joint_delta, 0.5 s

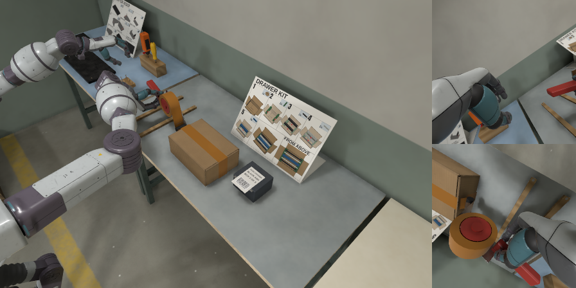R joints 113 -9 -89 68 35 -86 -97, 883 271 159, 99 -9 -10, -10 -6 -99, 13, tips 31 40 153, 30 77 155, 5 69 152. L joints 70 68 -20 101 57 -48 18, 838 511 273, 50 -4 -86, -86 7 -50, 36, tips 21 -30 153, 30 -86 155, 5 -86 154. Torso joints 390. Base. Camera 361 -809 1009, 44 55 -71, 78 -63 0

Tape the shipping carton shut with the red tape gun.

R490484487477492501496487t491535485i499474489m501490495 L499501500501500500500501t500500500i500500500m500500500 B500500500
